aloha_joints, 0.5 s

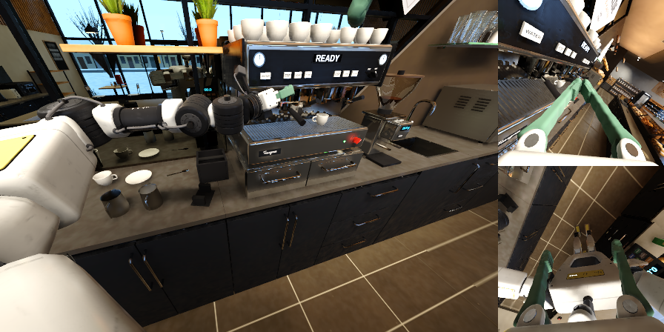R joints 166 2 -124 63 57 115 -72, 355 -21 651, 0 0 -100, 0 -100 0, 124. L joints 113 54 -94 119 -2 -46 -61, 684 200 523, 94 -31 11, -33 -86 39, 0. Torso joints 579. Camera 109 41 611, 74 39 -54, 47 -88 0
[1.966, 0.943, -1.633, 2.069, -0.038, -0.810, -1.059, 0.00, 2.903, 0.030, -2.161, 1.099, 0.999, 2.011, -1.255, 1.00, 0.579]

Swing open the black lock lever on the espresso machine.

[2.159, 0.649, -1.661, 1.943, -0.744, -1.022, -0.512, 0.00, 2.906, 0.030, -2.159, 1.101, 0.998, 2.009, -1.254, 1.00, 0.578]
